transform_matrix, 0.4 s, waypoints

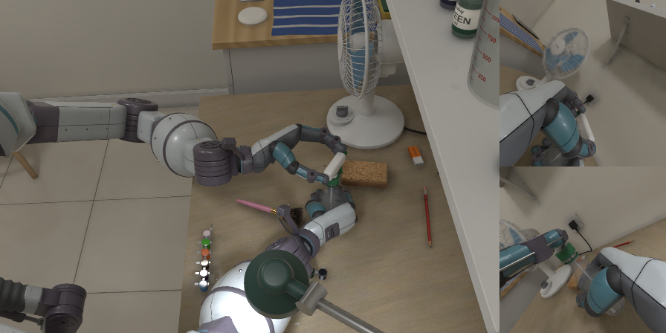R 878 185 60, -5 93 -37, 100 5 -1, 5, tips 21 42 151, 30 69 151, 6 65 153. L 875 166 192, 87 -47 -18, -48 -87 -7, 66, tips 23 -13 154, 31 -99 155, 5 -99 154. Camera 771 -617 1062, -6 67 -74, 100 0 -7
right matrix: -0.010 0.999 -0.052 0.878 0.366 0.052 0.929 0.185 0.931 -0.009 -0.366 0.060; gripper: 0.005; thumb: 0.021 0.042 0.151; index: 0.030 0.069 0.151; middle: 0.006 0.065 0.153
left matrix: 0.121 -0.482 0.868 0.875 -0.144 -0.873 -0.465 0.166 0.982 -0.069 -0.175 0.192; gripper: 0.066; thumb: 0.023 -0.013 0.154; index: 0.031 -0.099 0.155; middle: 0.005 -0.099 0.154

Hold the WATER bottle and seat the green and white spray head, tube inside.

right matrix: -0.015 0.999 -0.050 0.877 0.368 0.052 0.929 0.186 0.930 -0.004 -0.368 0.060; gripper: 0.000; thumb: 0.024 0.067 0.143; index: 0.030 0.057 0.147; middle: 0.006 0.059 0.150
left matrix: 0.085 -0.672 0.736 0.878 -0.173 -0.737 -0.653 0.167 0.981 -0.072 -0.179 0.191; gripper: 0.051; thumb: 0.023 -0.046 0.148; index: 0.027 -0.076 0.151; middle: 0.009 -0.087 0.152
